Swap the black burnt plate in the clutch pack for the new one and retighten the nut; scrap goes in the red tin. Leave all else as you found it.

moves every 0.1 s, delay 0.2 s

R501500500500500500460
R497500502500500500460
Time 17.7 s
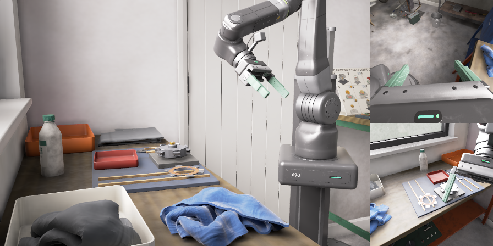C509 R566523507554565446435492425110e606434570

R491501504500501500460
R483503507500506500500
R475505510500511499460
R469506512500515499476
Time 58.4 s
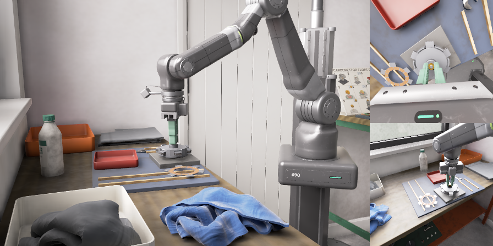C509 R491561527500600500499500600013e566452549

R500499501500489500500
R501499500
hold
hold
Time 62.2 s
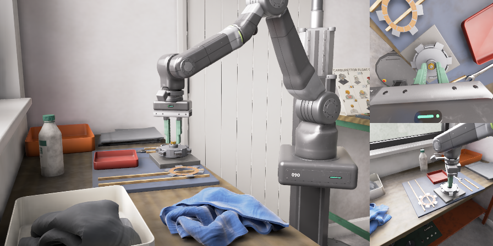C509 R491561527500600500403500523022e566452549

hold
R501500501
hold
hold
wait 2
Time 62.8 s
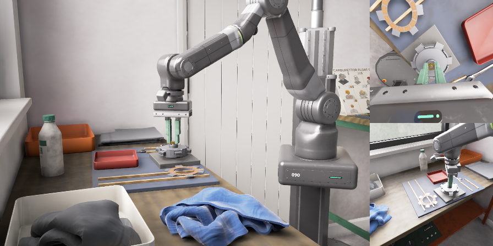C509 R491561527500600500403500523013e566452549

R501499500500477500500
R501499500500455500500
R501499500500447500500
R501499501500447500500
R501499501500446500500
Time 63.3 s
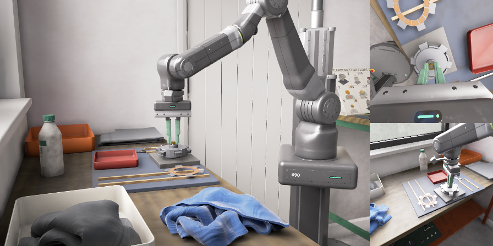C509 R491561527500600500402500481013e566452549

R501499501500446500500
R501499500500446500500
R501499500500446500500
R501499501500446500500
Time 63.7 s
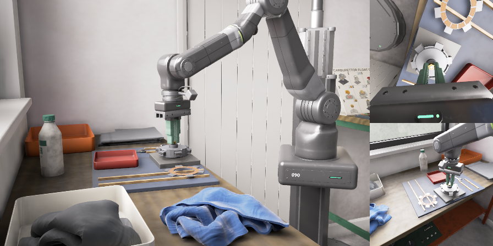C509 R491561527500600500446500416013e566452549

R501499501500446500500
R501499501500446500500
R501499501500447500500
R501499501500447500500
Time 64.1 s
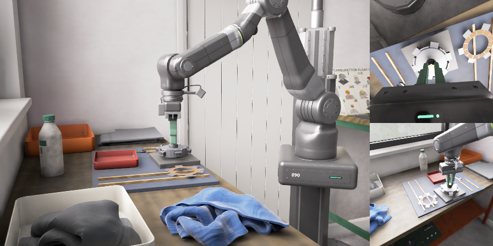C509 R491561527500600500523500403013e566452549

R501499501500446500500
R501499501500446500500
R501499501501446500500
R501499501501446500500
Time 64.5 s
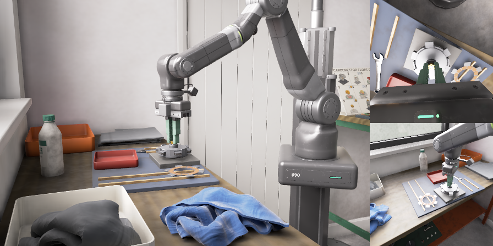C509 R491561527500600499586499449013e566452549

R501499501500446500500
R501499501500446500500
R501499501500446500500
R501499501500446500500
